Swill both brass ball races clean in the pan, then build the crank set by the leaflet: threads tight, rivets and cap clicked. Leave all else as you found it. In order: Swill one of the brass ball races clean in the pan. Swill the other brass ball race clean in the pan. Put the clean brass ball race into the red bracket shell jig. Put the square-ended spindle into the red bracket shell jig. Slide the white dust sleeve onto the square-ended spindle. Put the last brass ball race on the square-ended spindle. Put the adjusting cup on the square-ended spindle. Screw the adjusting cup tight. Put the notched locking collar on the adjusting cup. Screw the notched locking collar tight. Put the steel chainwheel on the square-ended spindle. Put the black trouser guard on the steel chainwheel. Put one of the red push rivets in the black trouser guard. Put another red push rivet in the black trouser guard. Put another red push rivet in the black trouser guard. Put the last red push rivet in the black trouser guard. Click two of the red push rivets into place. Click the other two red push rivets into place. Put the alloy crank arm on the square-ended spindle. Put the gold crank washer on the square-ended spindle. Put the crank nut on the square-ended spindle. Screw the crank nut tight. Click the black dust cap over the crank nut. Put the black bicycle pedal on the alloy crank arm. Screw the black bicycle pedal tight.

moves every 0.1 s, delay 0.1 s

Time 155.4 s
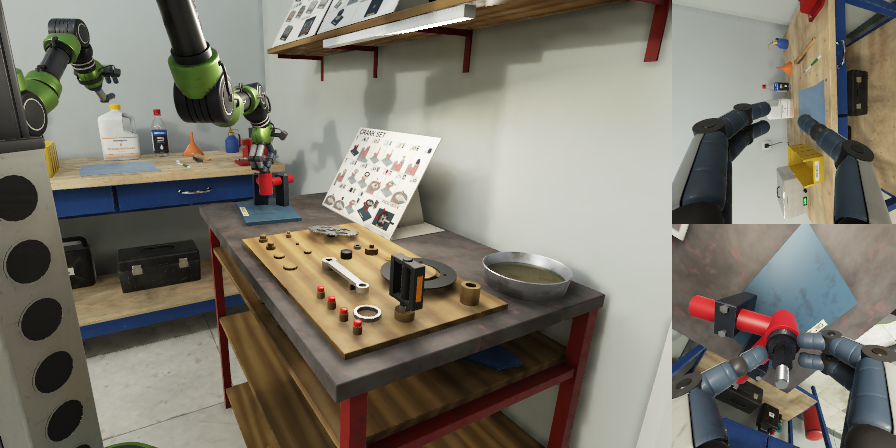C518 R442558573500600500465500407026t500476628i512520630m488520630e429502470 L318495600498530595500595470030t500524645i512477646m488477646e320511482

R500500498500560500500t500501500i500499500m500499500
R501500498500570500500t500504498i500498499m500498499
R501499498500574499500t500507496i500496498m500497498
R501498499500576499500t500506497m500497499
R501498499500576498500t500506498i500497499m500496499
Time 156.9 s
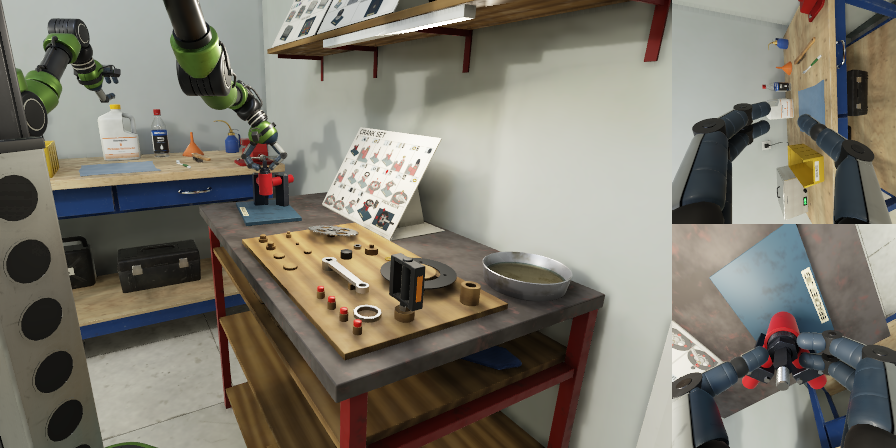C518 R442558573499600499401499487030t500476629i512522630m488523630e425492484 L318495600498530595500595470030t500524645i512477646m488477646e320511482

R501499499501426499500t500499501
R501499499501427499500
R501499499502428500500t500502500i500499500m500499500
R501499500502444500500i500495500m500495500
R501499500502466500500t500501500
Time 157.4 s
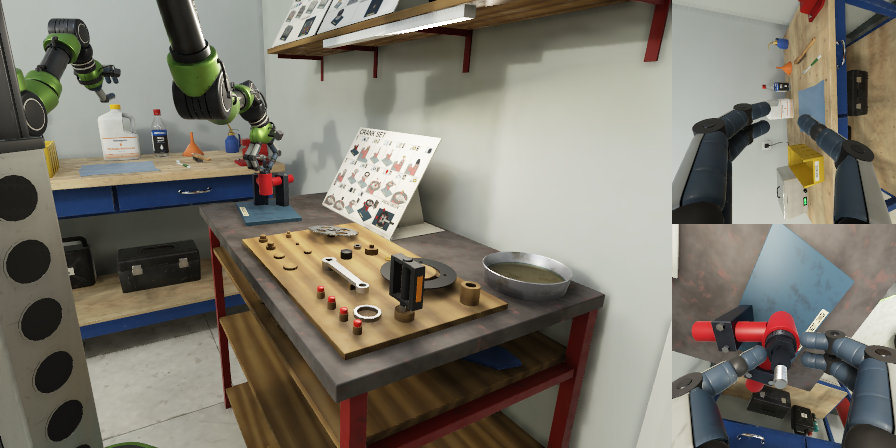C518 R442558573500600499457499410030t500475630i512522630m488523630e429501471 L318495600498530595500595470030t500524645i512477646m488477646e320511482

R500500499i500496500m500495500
R499501499501497500500t500503499i500501500m500501500
R499501498500515500500t500505498i500500499m500500499
R500501498500537501500t500508496i500498498m500498498
R500500497500557501500
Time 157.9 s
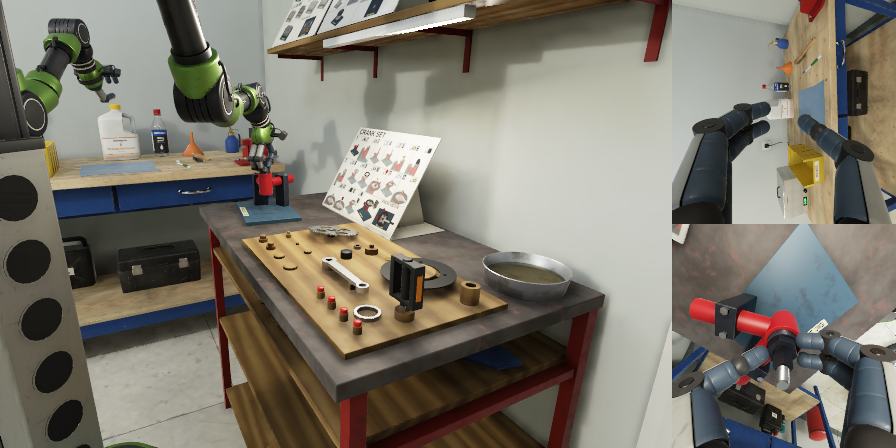C518 R442558573500600500456500410025t500477629i512519629m488519629e429501471 L318495601498530595500595470030t500524645i512477646m488477646e320511482

R500500497500569500500t500508497i500496499m500497499
R500499497500574499500
R500499497500576499500m500498500
R500499497500576498500
R500499497499576498500
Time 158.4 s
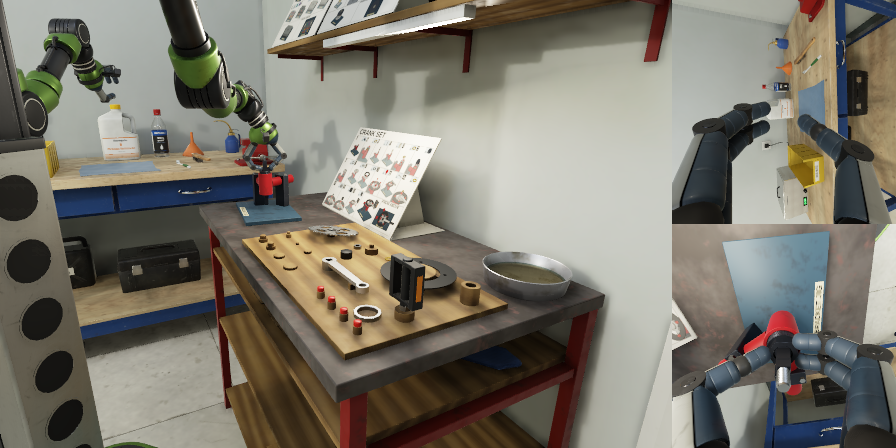C518 R442558573498600501401498487021t500479628i512517629m488518629e425492484 L318495601498530595500595470030t500524645i512477646m488477646e320511482

R501498496499561498500
R501498496499538498500
Ri500497499m500497499
R500499496499506499500t500506498m500496499
hold
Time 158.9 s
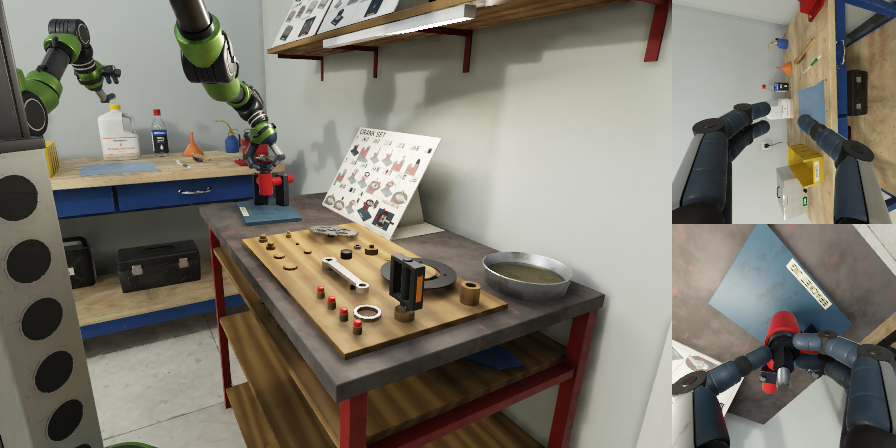C518 R442558573500600500408500540021t500480628i512517629m488518629e426481495 L318495601498530595500595470030t500524645i512477646m488477646e320511481

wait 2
R500498497t500504498i500498499m500497499
Rt500501500i500499500m500499500
R500497497t500499500i500501500m500501500
R500497497500497500500t500498500i500503500m500502500
R500497497500477500500t500497500i500504500m500504500
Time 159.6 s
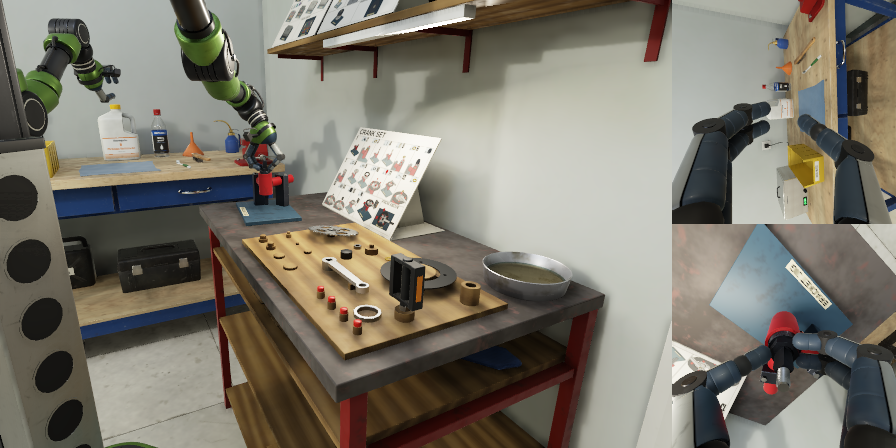C518 R442558573500600500408500540023t500478629i512518629m488519630e426480496 L318495600498530595500595470030t500524645i512477646m488477646e320511481

R501498498500455500500t500497500i500504500
R501499498500436500500
R501499498501429500500t500498499
R501499498501426499500
R501499498501426499500
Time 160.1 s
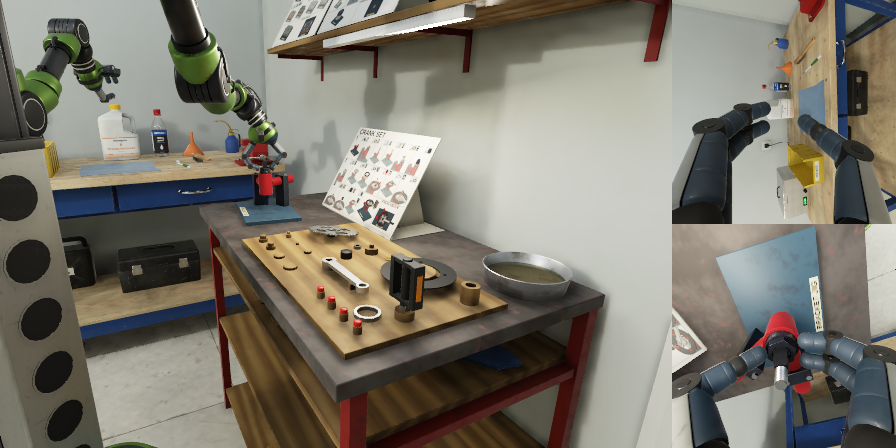C518 R442558573499600499407498463030t500474628i512521629m488522630e426495480 L318495600498530595500595470030t500524645i512477646m488477646e320511482

R502499499501427499500t500501500i500501500
R501499499502430500500t500502501i500498501m500498501
R501499500502449500500t500499501i500496501m500496501
R501500500502471500500
Rt500502499i500501500m500501500
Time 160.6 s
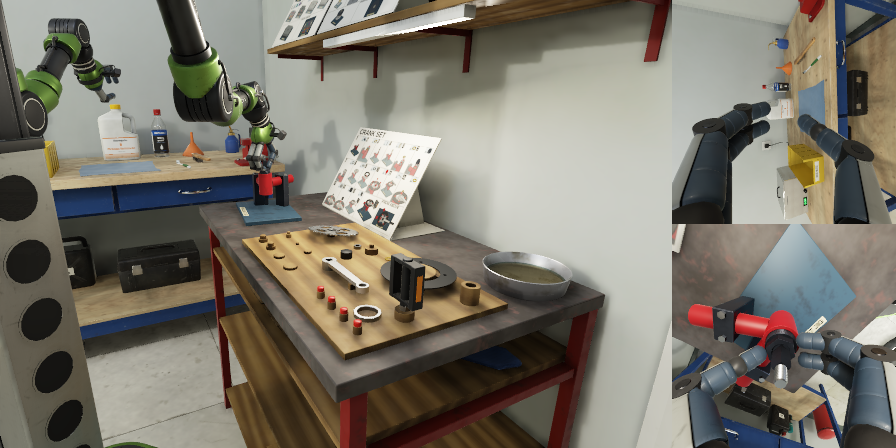C518 R442558573500600499466499406029t500473629i512519630m488520631e429501470 L318495600498530595500595470030t500524645i512477646m488477646e320511482

R501501499501499500500t500506498i500499499m500498499
R500501498500519500500t500509497i500497498m500496498
R500501497500541500500
R500500497500561500500t500507498i500496499m500497499
R501500496500571500500m500498500
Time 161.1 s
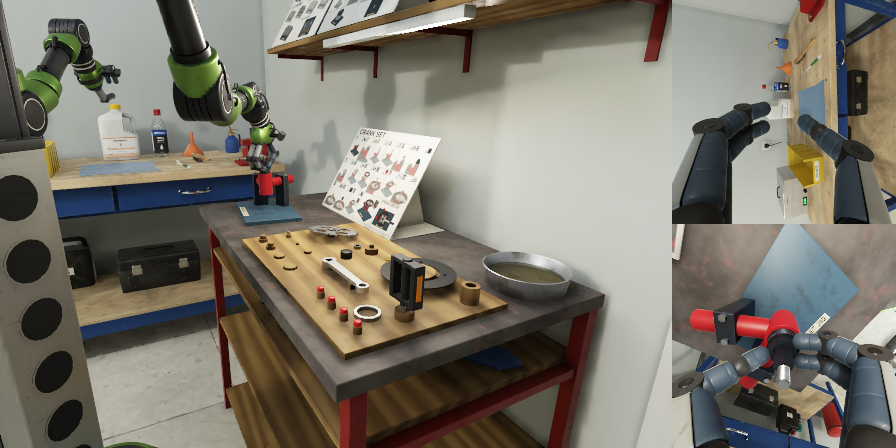C518 R442558573499600499439499421022t500477628i512517629m488516629e428500473 L318495601498530595500595470030t500524645i512477646m488477646e320511482

R500500496500574500500
R500499497500575499500t500507497i500498500m500497499
R500499498500576499500m500496499
R501499498499574498500t500506498m500497499
R501498497499557498500t500502499i500499500m500499500
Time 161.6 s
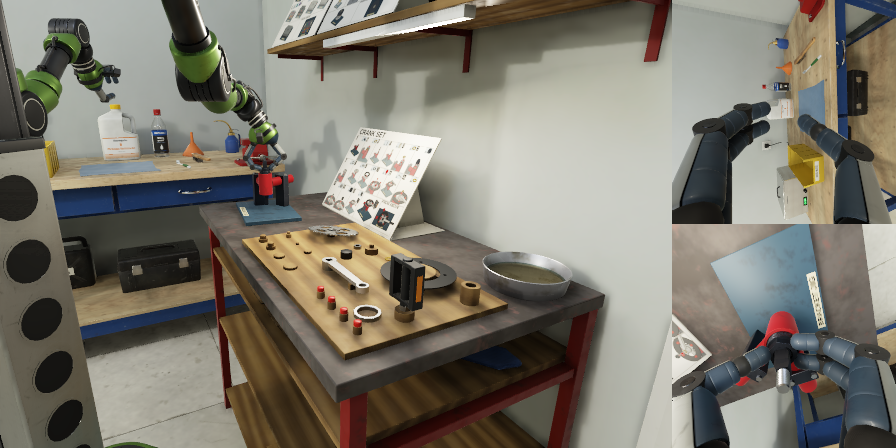C518 R442558573498600501401498512020t500479628i512515629m488517629e425487489 L318495600498530595500595470030t500524645i512477646m488477646e320511482

R501498497499534498500t500499500i500501500m500501500
R501497497t500498500i500502500m500502500
R501497497499503499500t500496500i500504500m500503500
R501497497500482500500i500504500m500503500
R501498498500459500500t500499500
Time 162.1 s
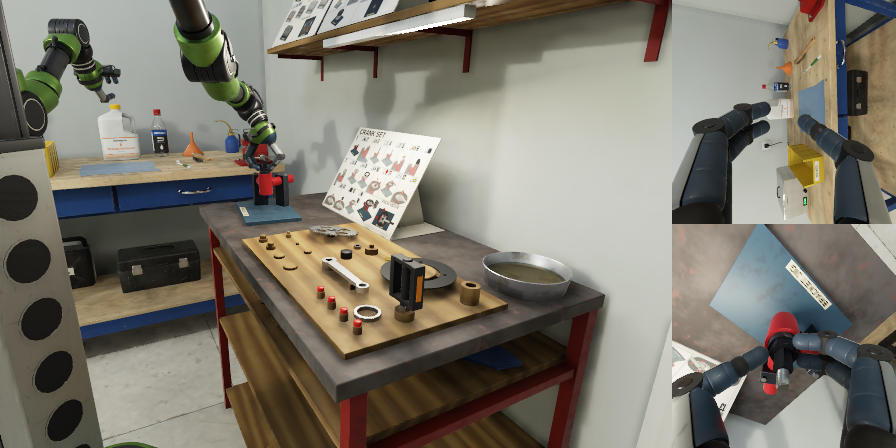C518 R442558573500600500407500537027t500475628i512518629m488520629e425481495 L318495600498530595500595470030t500524645i512477646m488477646e320511481

R501499498500439500500i500504500m500503500
R501498498500430500500t500500501i500504501m500503501
R501498498501427499500i500504501
R501499498501426499500
R501499499501426499500
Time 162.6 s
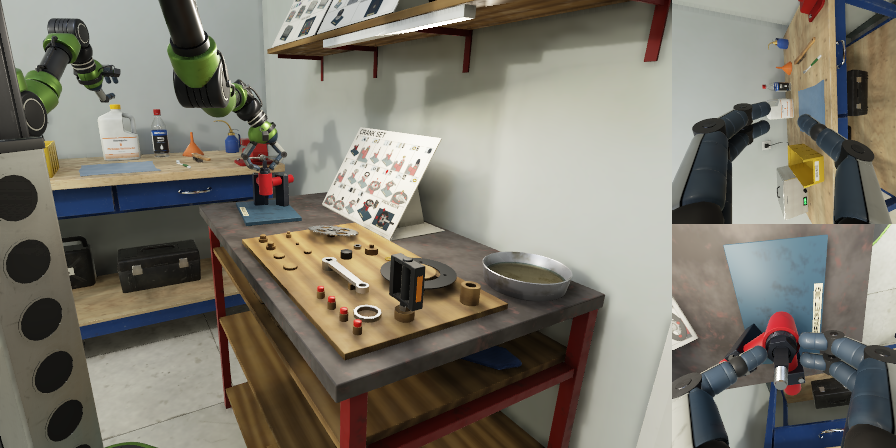C518 R442558573499600499415499448032t500475629i512523630m488523630e426497477 L318495600498530595500595470030t500524645i512477646m488477646e320511482

R501499499501428500500t500501500i500499500m500499500
R501499500502444500500t500501500i500496500m500496500
R501500500502467500500t500501500i500496501
R501500499502486500500i500496501m500496501
R500501499501497500500t500502499i500501500m500501500
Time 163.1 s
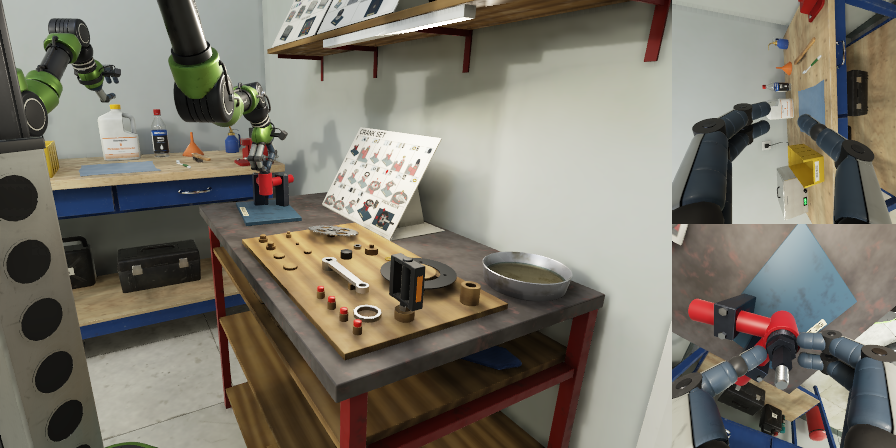C518 R442558573500600500468500405028t500474630i512520631m488520630e429502470 L318495600498530595500595470030t500524645i512477646m488477646e320511482

R500501498500515500500t500505498i500500499m500500499
R500501498500537500500t500507497i500498498m500498498
R500500498500557500500t500507497m500497498
R500499498500569500500t500507497i500496499m500496499
R500499498500574499500
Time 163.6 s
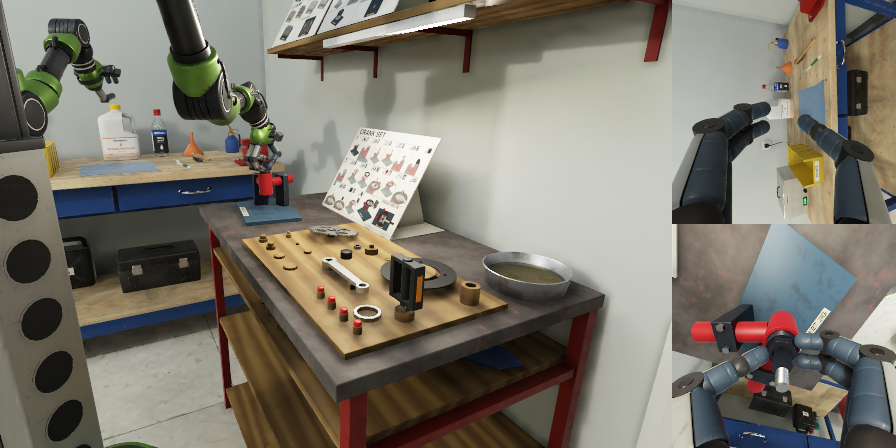C518 R442559573499600499427499432024t500477628i512518629m488518629e427499474 L318495601498530595500595470030t500524645i512477646m488477646e320511482

R501498498500575499500t500506498
R501499497500575498500m500496499
R501499497500575499500t500507498i500497499
R502498496499561498500
R502498496499539498500
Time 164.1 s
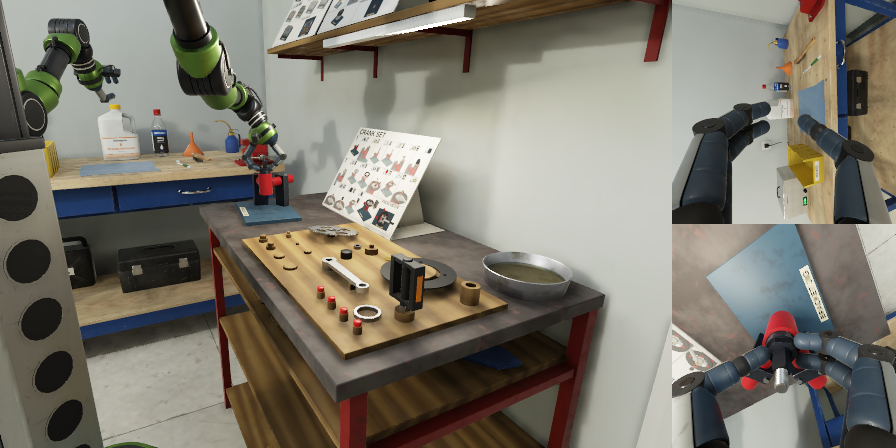C518 R442558573499600501404499526023t500478628i512518630m488519630e425484492 L318495601498530595500595470030t500524645i512477646m488477646e320511482

Rm500495498
hold
hold
hold
Rt500504499i500497499m500496499
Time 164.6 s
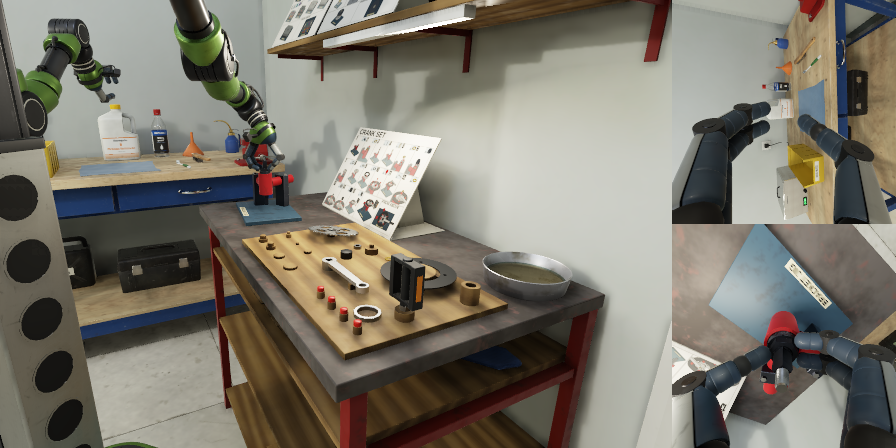C518 R442558573500600500409500541023t500479629i512519630m488520630e426480496 L318495601498530595500595470030t500524645i512477646m488477646e320511481

R501498496t500501500i500499500m500499500
Rt500499500i500501500m500501500
R501497497500496500500t500497500i500502500m500502500
R501497498500476500500t500496500i500504500m500503500
R500498499500454501500t500498500
R500499498500436500500t500499500i500503500m500502500
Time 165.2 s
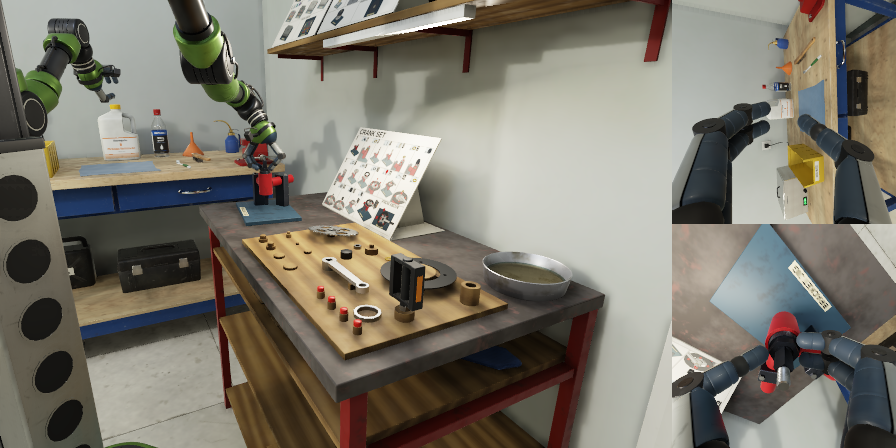C518 R442558573499600500402499522030t500475629i512522630m488523631e425485492 L318495600498530595500595470030t500524645i512477646m488477646e320511481

R501499498501429500500i500502500
R501498498501426499500m500501500
R501499498501426499500i500501500
R501499499501427499500
R501499499502430500500t500499500i500497500m500497500
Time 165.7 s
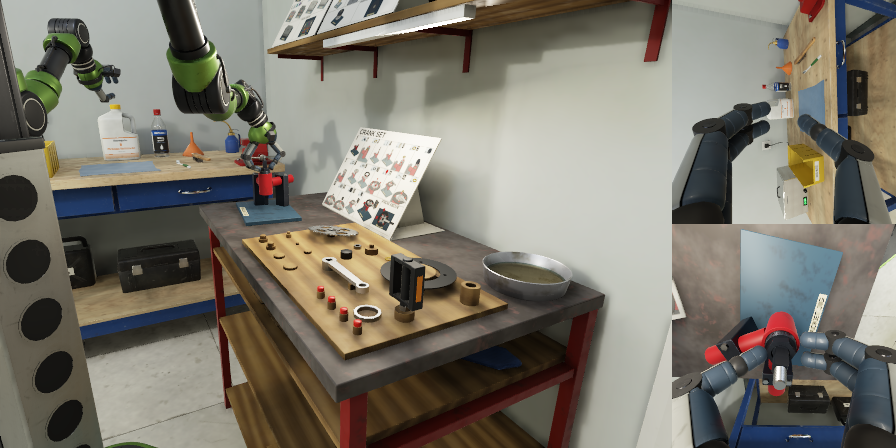C518 R442558573500600498430498428032t500474629i512524630m488524631e427499474 L318495600498530595500595470030t500524645i512477646m488477646e320511482

R501499500502449500500i500495500m500495500
R501500500502471500500m500495500
Rt500501500i500501500m500500499
R501501499501499500500t500505498i500499499m500499499
R501501498500519500500t500508497i500497498m500497498
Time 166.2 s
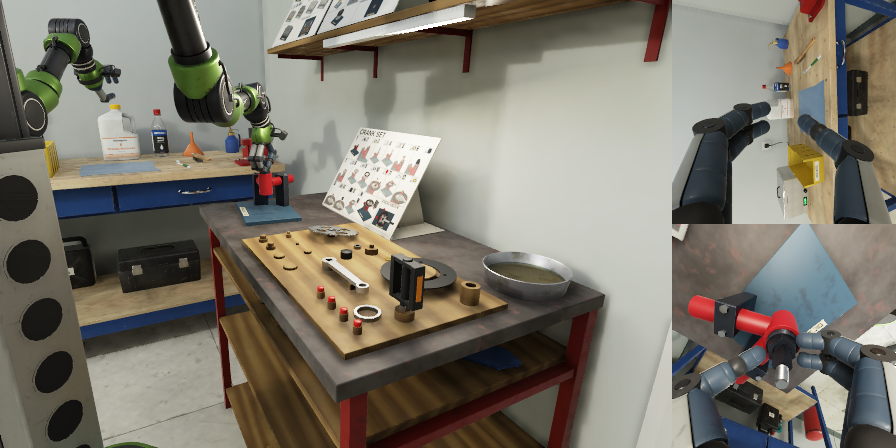C518 R442558573500600500468500405029t500475629i512521630m488520630e429502470 L318495600498530595500595470030t500524645i512477646m488477646e320511482

R501501497500541500500t500500501i500500501m500500501
R500500497500560500500t500501500i500499500m500499500
R500500497500570500500t500504499i500498500m500498500
R500499498500574499500t500507496i500496498m500496498
R501498499500576499500t500506497
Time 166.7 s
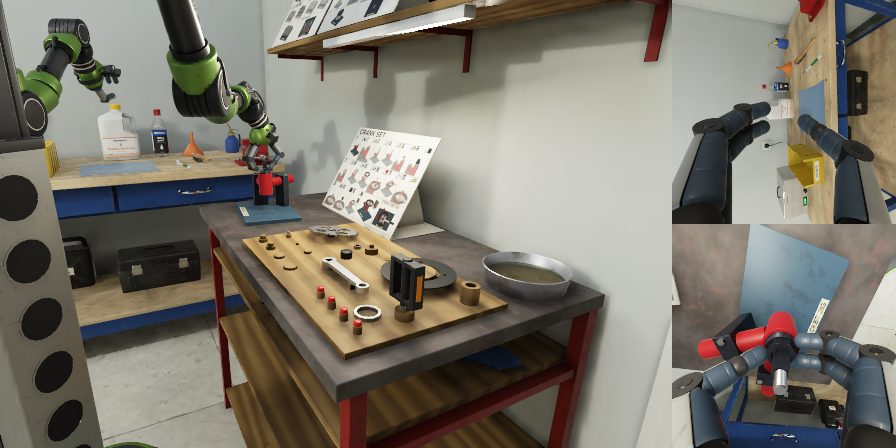C518 R442559573498600500413498451024t500477628i512517629m488518630e426497478 L318495600498530595500595470030t500524645i512477646m488477646e320511482

R501498499500576499500t500507498i500497499m500496499
R502498498499574498500t500505498
R502497497499556498500t500502500i500499500m500498500
R502497497499533498500t500499500i500500499m500500499
R502497497t500497500i500502500m500501500
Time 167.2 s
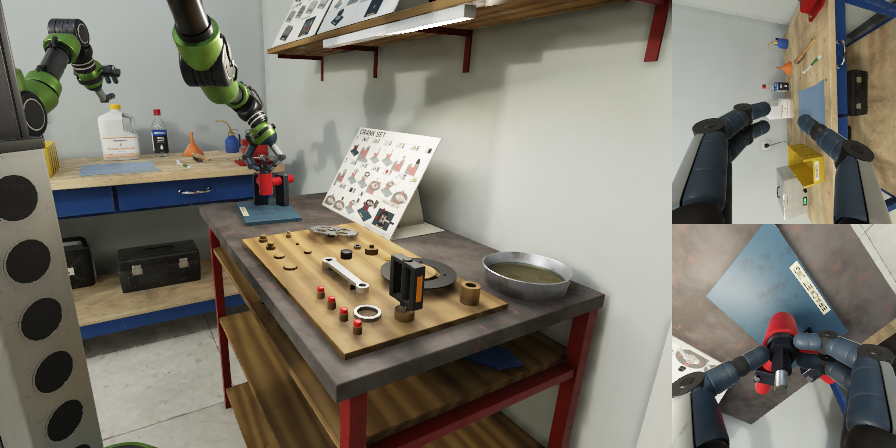C518 R442559573500600500407500538024t500477629i512518630m488520630e425481495 L318495601498530595500595470030t500524645i512477646m488477646e320511482

R502497498500503500500m500502499
R502497498500482500500i500502500
R501497499500459501500t500501500
R500499498500439500500
R500498498500429500500t500501500i500504500m500502500
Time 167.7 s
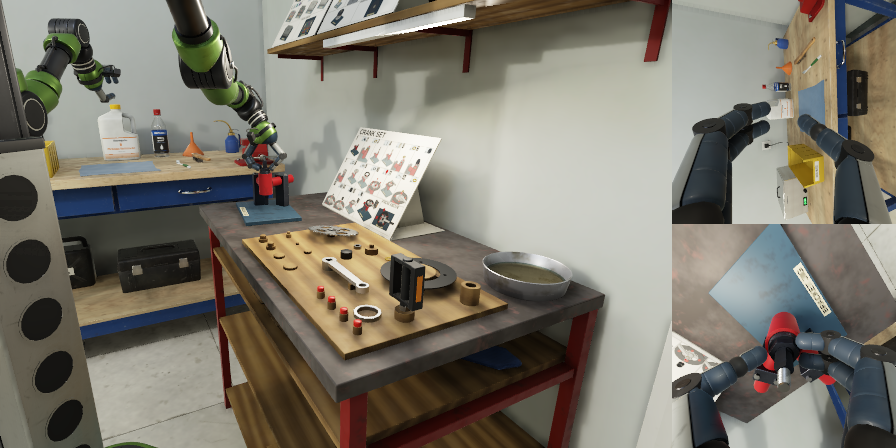C518 R442558573499600500400499508028t500476628i512520629m488521629e425488489 L318495600498530595500595470030t500524645i512477646m488477646e320511482

R501499498501426499500t500499501i500504501m500503501
R501499498501425499500
R501499499501426499500
R501499499502428499500i500499501m500499501
R501499500502445500500i500496500m500495500
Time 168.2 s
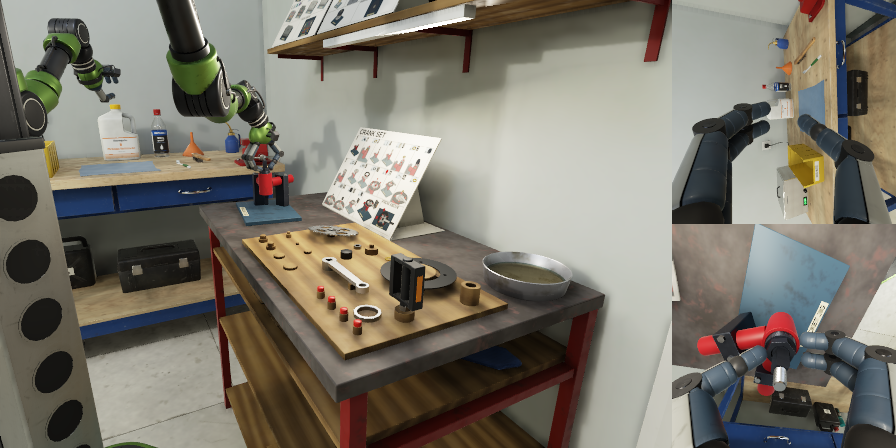C518 R442558573500600498443499418032t500474629i512523630m488524630e428500472 L318495600498530595500595470030t500524645i512477646m488477646e320511482

R501500500502467500500i500495500m500495500
Ri500499500m500498500
Rt500503499
R500501498500515501500t500505498i500499499m500499499
R500501498500537501500t500508496i500496498m500497498
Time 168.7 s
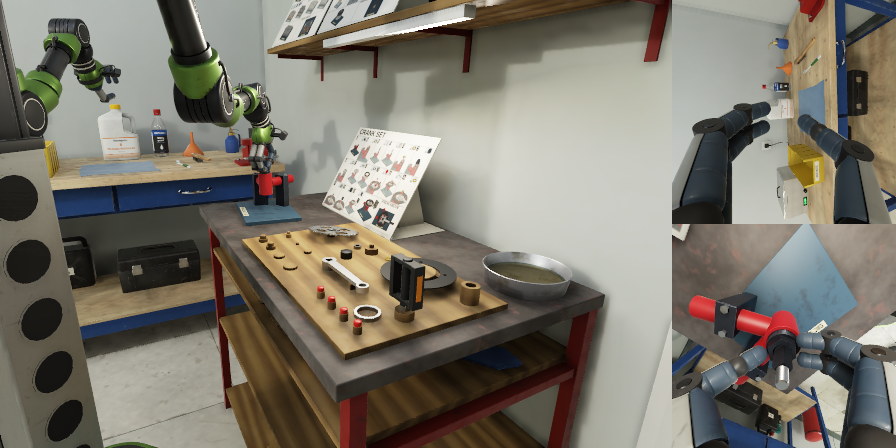C518 R442558573500600500466500406028t500475629i512520630m488520630e429502470 L318495600498530595500595470030t500524645i512477646m488477646e320511482

R500500498500558500500t500507497
R500500498500569500500t500507497i500496499m500497499
R500499498500574499500m500497500
R500499497500575499500t500506498
R500499497500576498500t500506498i500498500m500497500
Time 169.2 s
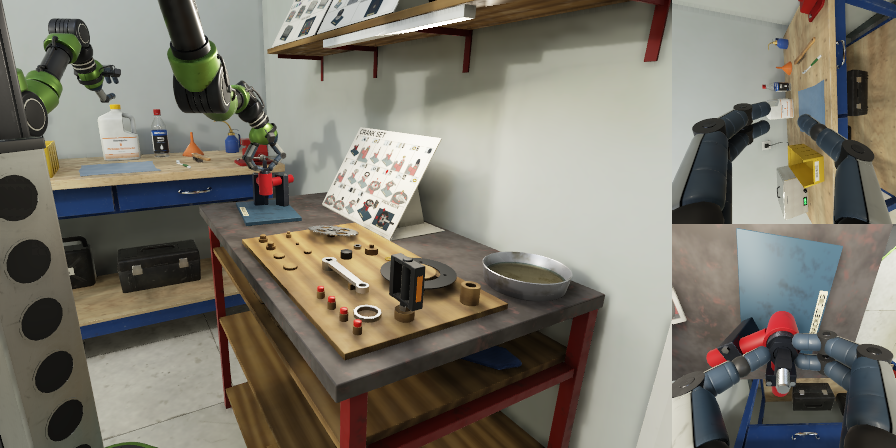C518 R442559573498600500406498467021t500478628i512516629m488517629e426495481 L318495601498530595500595470030t500524645i512477646m488477646e320511482

R500499497500575498500
R501498497499561498500t500506498
R501498496499538498500
R501499496499518499500t500506498i500498499m500497499
R501499496t500506498i500497499m500496499
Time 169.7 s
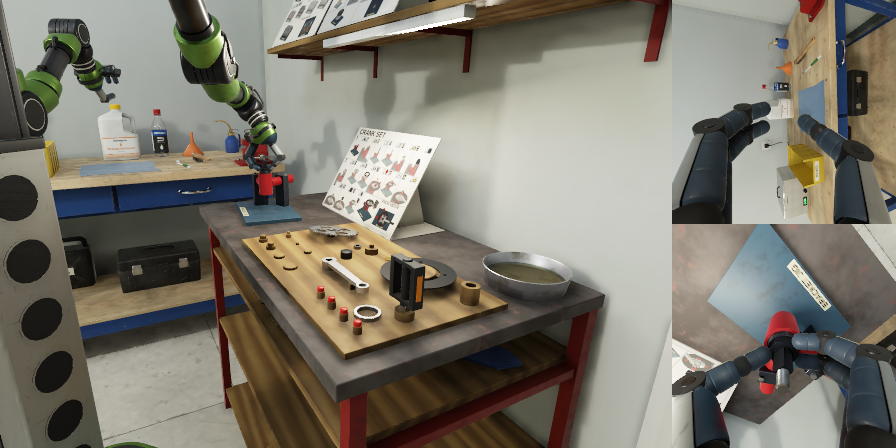C518 R442558573500600501408500540020t500479628i512516629m488518629e426481495 L318495601498530595500595470030t500524645i512477646m488477646e320511481

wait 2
Rt500504498i500498499m500497499
R500498497t500501500i500499500m500499500
Rt500499500i500501500m500501500
R500497497500496500500t500497500i500502500m500502500
R500497497500477500500t500496500i500504500m500503500
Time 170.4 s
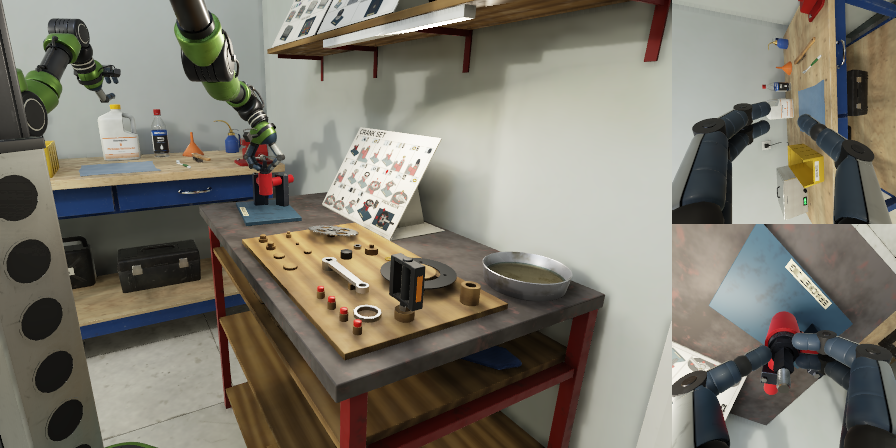C518 R442558573500600500409500541022t500478629i512517629m488519630e426481496 L318495601498530595500595470030t500524645i512477646m488477646e320511481

R501498498500454500500i500504500m500503500
R501499498500436500500t500499500i500505500m500503500
R501499498500428499500t500499500m500503500
R501498498501426499500
R501499499501426499500
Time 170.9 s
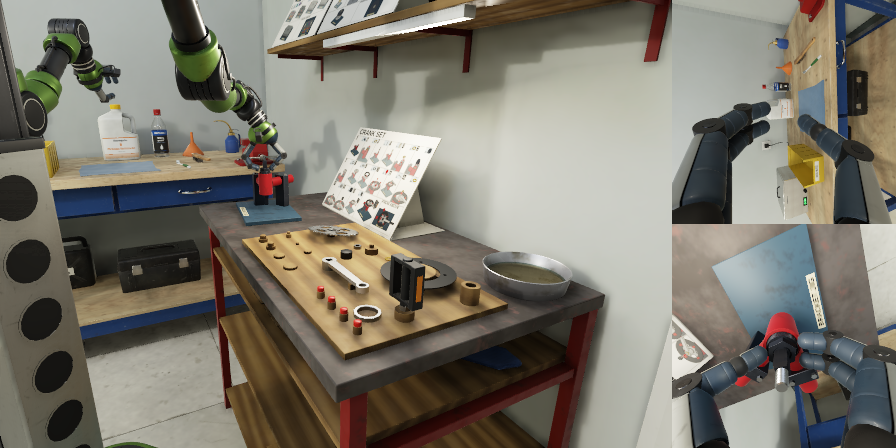C518 R442558573499600499404499472031t500475629i512522630m488523630e426495480 L318495600498530595500595470030t500524645i512477646m488477646e320511482

R501499499502427499500
R501499499502430500500t500499501i500498501m500497501
R501499499502449500500i500496501m500496501
R501500500502471500500m500496501
Rt500502499i500501500m500500499
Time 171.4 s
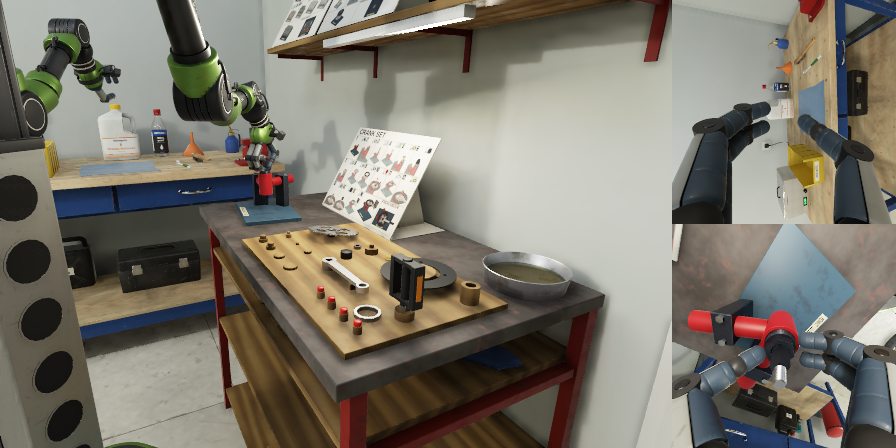C518 R442558573500600499464499407031t500473630i512521630m488521631e429502470 L318495600498530595500595470030t500524645i512477646m488477646e320511482

R501501499501499500500t500505498i500499499m500498499
R501501498500513500500t500508497i500497498m500497498
R501501498500529500500t500508497i500495498m500495498
R500500497500542500500
R500500497500548500500t500507498i500497500
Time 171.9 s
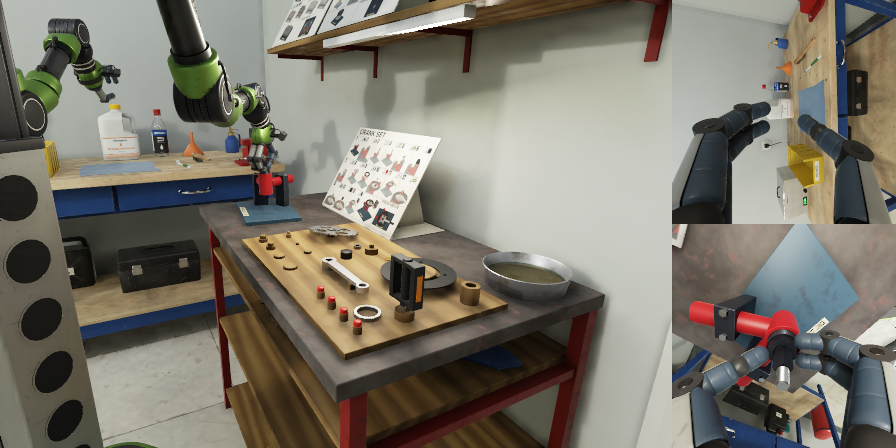C518 R442558573500600500453500412023t500477628i512517629m488517629e428501471 L318495601498530595500595470030t500524645i512477646m488477646e320511482

R500499496500550500500m500498500
R500499497500549500500
R501499497500537499500t500507497i500498499
R501500497500522499500
hold
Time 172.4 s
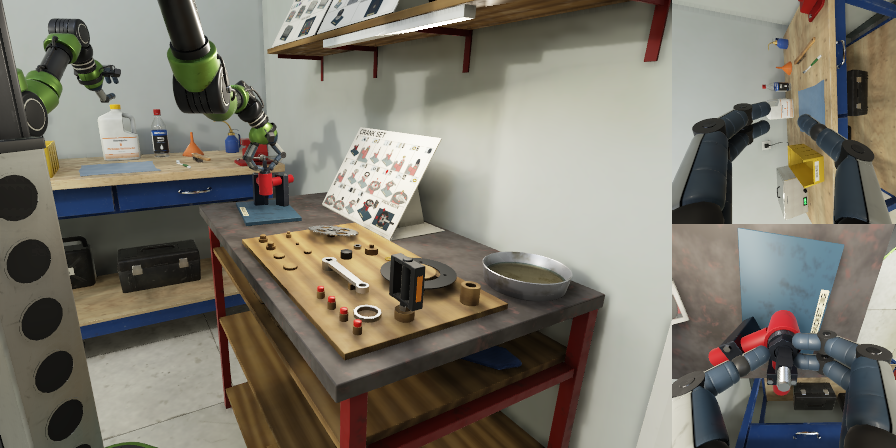C518 R442558573499600500410500456022t500478629i512517629m488517629e426496479 L318495601498530595500595470030t500524645i512477646m488477646e320511481

R500500496
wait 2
R500499496t500503499i500499500m500499500
Rt500501500i500499500m500499500
R500498496t500499500i500501500m500501500
Rt500498500i500503500m500503500
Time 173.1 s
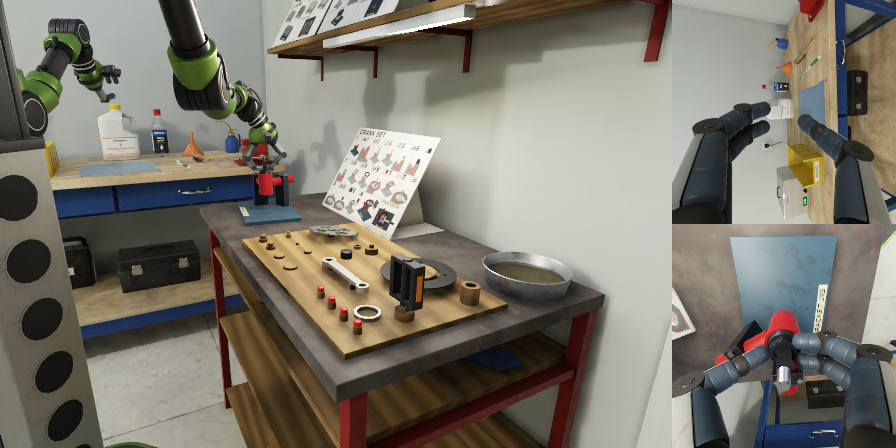C518 R442558573500600500408500460023t500477629i512517629m488517629e426496479 L318495601498530595500595470030t500524645i512477646m488477646e320511481

R500498497t500497499i500504500m500504500
R501497498
R501498499500502500500
R501498499500503500500t500503501i500497501m500497501
Rt500509501
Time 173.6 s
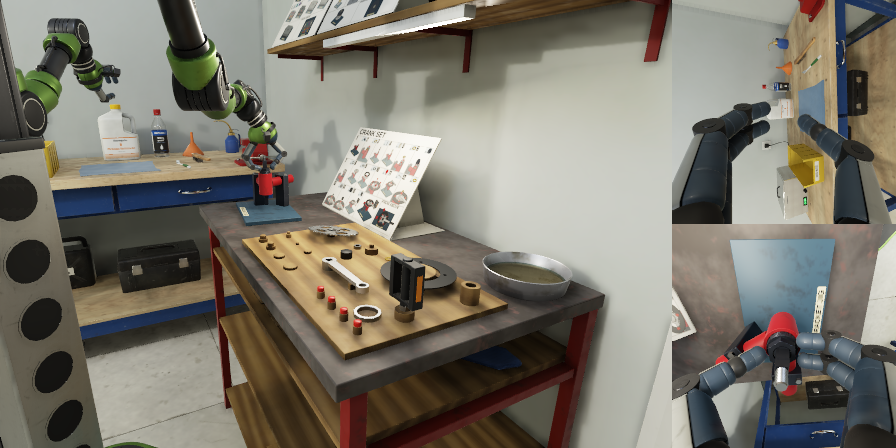C518 R442558573500600500408500461030t500474628i512520630m488521629e426496479 L318495600498530595500595470030t500524645i512477646m488477646e320511482

R500500499t500506501i500496501m500496501
R500501499t500499500i500501500m500501500
R500502498t500503497i500498498m500497498
R500502498t500508495i500495497m500494497
R500502499500503500500
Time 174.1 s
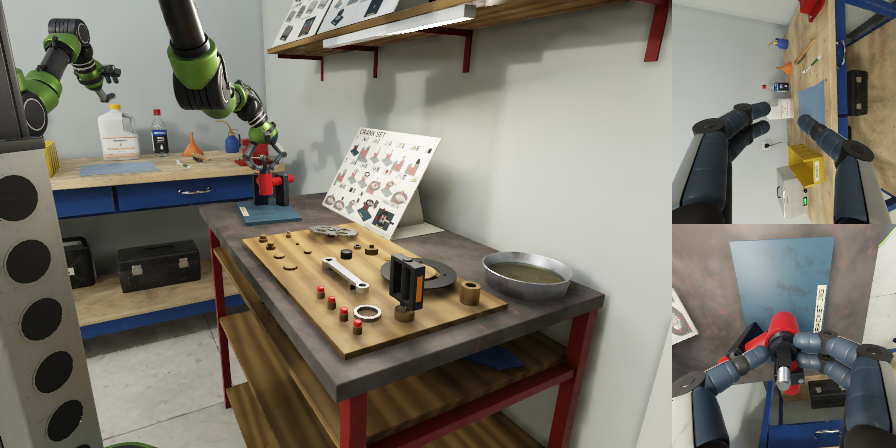C518 R443558573500600500407500462022t500478629i512517629m488518630e426496479 L318495600498530595500595470030t500524645i512477646m488477646e320511482

R500502499500519500500t500508496i500496498
R500502499500537500500t500508496i500496498m500492497
R500501499500551500500t500509495i500495498
R500501499500554500500t500509496
R501501499499541499500t500510496i500494498m500490496
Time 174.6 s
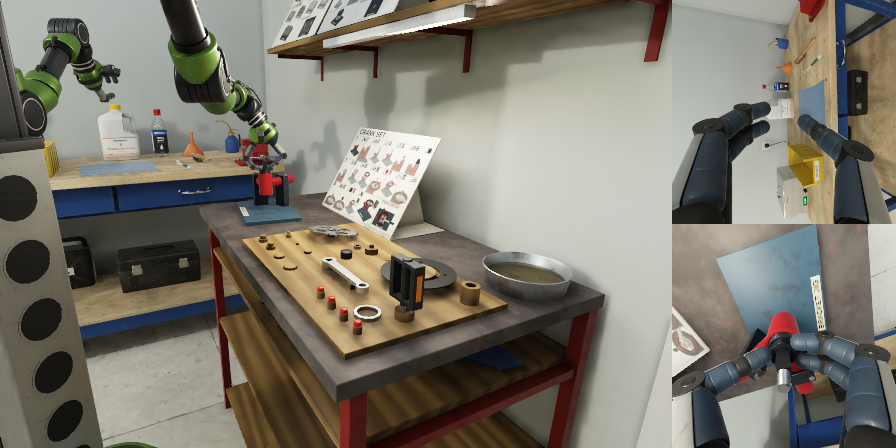C518 R442558573499600501400499500019t500480627i512515628m488518630e425488488 L318495600498530595500595470030t500524645i512477646m488477646e320511482

hold
hold
R502501498500503500500
hold
hold
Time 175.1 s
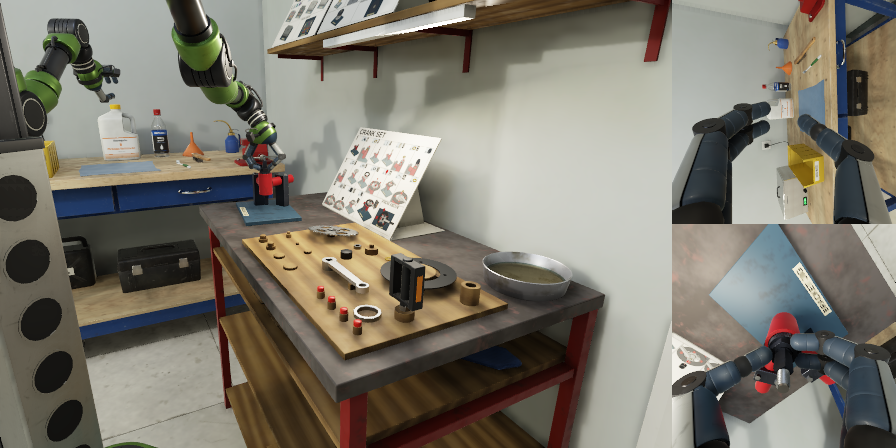C518 R442558573500600500404500528019t500480627i512515628m488518630e425484493 L318495600498530595500595470030t500524645i512477646m488477646e320511482

hold
R501501499t500504499i500496499m500495498
R501500499t500499500i500499500m500499500
Rt500499500i500501500m500501500
R501499499t500498500i500503500m500503500
Rt500497500i500504500m500504500
R501498498500496500500
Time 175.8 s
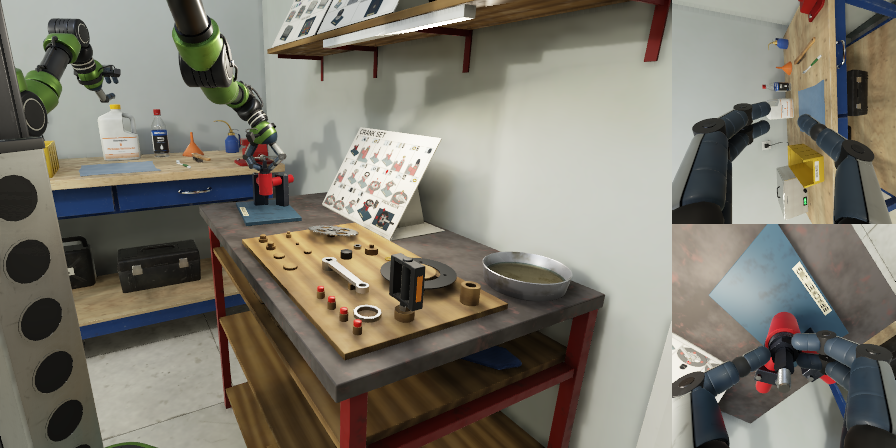C518 R442558573500600500404500528024t500477628i512517629m488520630e425484493 L318495601498530595500595470030t500524645i512477646m488477646e320511482

R501498498500479500500
R500498498500460500500i500505501m500502500
R500498498500444500500t500500501i500505501m500502500
R500498498501437500500t500499501
R501499498501435500500
